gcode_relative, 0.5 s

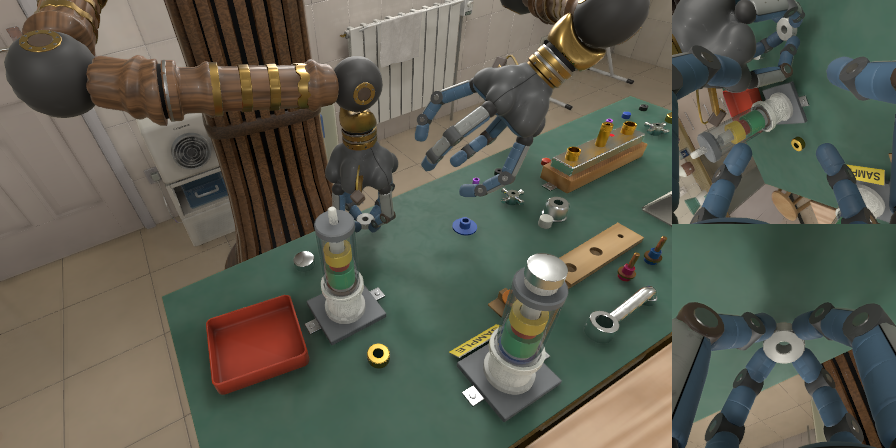R 560 108 53, 0 0 -100, -93 -37 0, 27, tips 0 -23 178, 23 0 177, 0 24 177, -24 0 177. L 642 230 208, -22 -64 -74, -50 72 -48, 100, tips 0 60 179, 60 0 179, 0 -59 179, -59 0 179. Base. Camera 1146 -83 601, -73 16 -67, 30 95 -10

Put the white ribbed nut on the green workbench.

T1 G91 G1 X-0.8 Y1.4 Z-31.2 A0.1 B0.2 C-2.0 S12.5
T2 G91 G1 X0.0 Y0.0 Z0.0 A0.0 B0.0 C0.0 S100.3
